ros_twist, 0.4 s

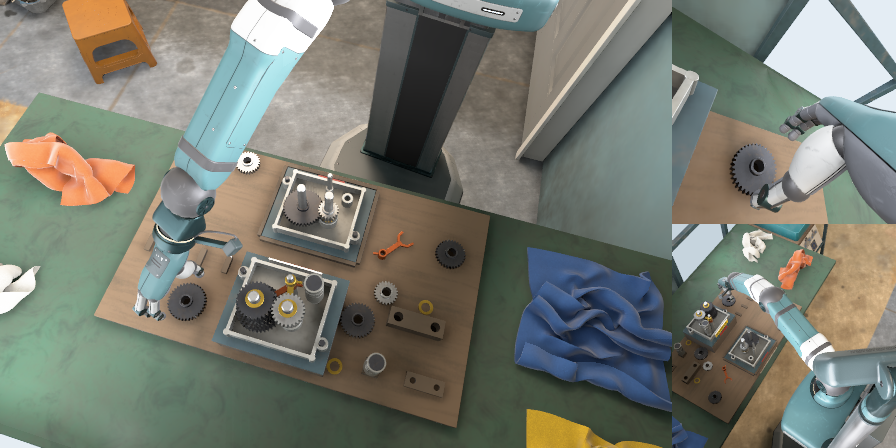R 775 -235 89, 0 0 -100, 94 -33 0, 80, tips 15 -1 124, 24 94 125, 6 94 125. Base. Camera 864 81 858, -38 -13 -92, -38 93 3

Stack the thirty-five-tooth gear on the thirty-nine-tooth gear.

twist: {linear: {x: 0.001, y: 0.000, z: -0.010}, angular: {x: 0.00, y: 0.01, z: 0.00}}
gripper: {position: 0.080}
thumb: {thumb_x: 0.000, thumb_y: 0.000, thumb_z: 0.000}
index: {index_x: 0.000, index_y: 0.000, index_z: 0.000}
middle: {middle_x: 0.000, middle_y: 0.000, middle_z: 0.000}
cmd_vel: {linear: {x: 0.000, y: 0.000}, angular: {z: 0.000}}
